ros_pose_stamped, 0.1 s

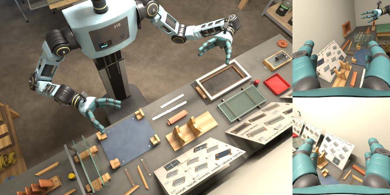R 486 -186 471, 82 57 -7, 57 -80 17, 112, tips 19 -66 131, 19 66 131, -19 66 131, -19 -66 131. L 467 361 495, 47 -88 -7, -87 -44 -23, 112, tips 19 66 131, 19 -66 131, -19 -66 131, -19 66 131. Base. Camera 789 -185 1210, -37 21 -90, 50 87 0
right_pose: {position: {x: 0.4855, y: -0.1856, z: 0.4715}, orientation: {x: -0.677, y: -0.277, z: -0.665, w: 0.148}}
right_gripper: {position: 0.1117}
right_thumb: {thumb_x: 0.0186, thumb_y: -0.0658, thumb_z: 0.1312}
right_index: {index_x: 0.0186, index_y: 0.0657, index_z: 0.1312}
right_middle: {middle_x: -0.0186, middle_y: 0.0657, middle_z: 0.1312}
right_ring: {ring_x: -0.0186, ring_y: -0.0657, ring_z: 0.1312}
left_pose: {position: {x: 0.4669, y: 0.3608, z: 0.4947}, orientation: {x: 0.578, y: -0.448, z: 0.621, w: 0.282}}
left_gripper: {position: 0.1117}
left_thumb: {thumb_x: 0.0186, thumb_y: 0.0661, thumb_z: 0.1310}
left_index: {index_x: 0.0186, index_y: -0.0661, index_z: 0.1310}
left_middle: {middle_x: -0.0186, middle_y: -0.0661, middle_z: 0.1310}
left_ring: {ring_x: -0.0186, ring_y: 0.0662, ring_z: 0.1310}
base: {forward: 0.0000, left: 0.0000, turn_left: 0.000}

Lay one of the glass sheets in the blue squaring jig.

right_pose: {position: {x: 0.4882, y: -0.1925, z: 0.4621}, orientation: {x: -0.688, y: -0.277, z: -0.656, w: 0.141}}
right_gripper: {position: 0.0974}
right_thumb: {thumb_x: 0.0186, thumb_y: -0.0553, thumb_z: 0.1312}
right_index: {index_x: 0.0186, index_y: 0.0552, index_z: 0.1312}
right_middle: {middle_x: -0.0186, middle_y: 0.0552, middle_z: 0.1312}
right_ring: {ring_x: -0.0186, ring_y: -0.0552, ring_z: 0.1312}
left_pose: {position: {x: 0.4673, y: 0.3613, z: 0.4946}, orientation: {x: 0.578, y: -0.448, z: 0.621, w: 0.282}}
base: {forward: -0.0001, left: -0.0001, turn_left: 0.000}
